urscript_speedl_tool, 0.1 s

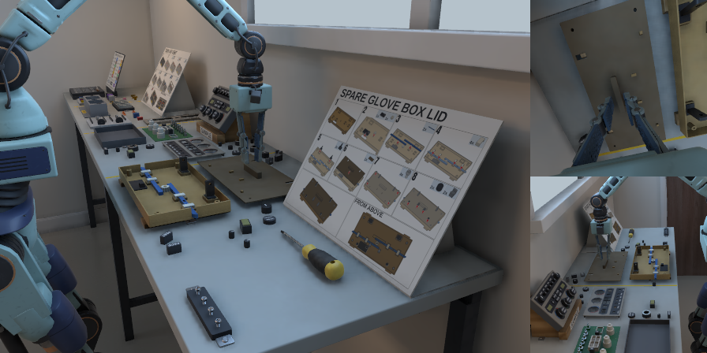R -41 352 1185, -1 100 1, -90 0 -44, 25. Base. Camera 422, 0 33 94, 100 1 0

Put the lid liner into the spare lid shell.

speedl(in_tool([0.000, 0.000, 0.000, 0.00, 0.00, 0.00]), a=5)
rq_move(209)
set_base([0.000, 0.000, 0.00])
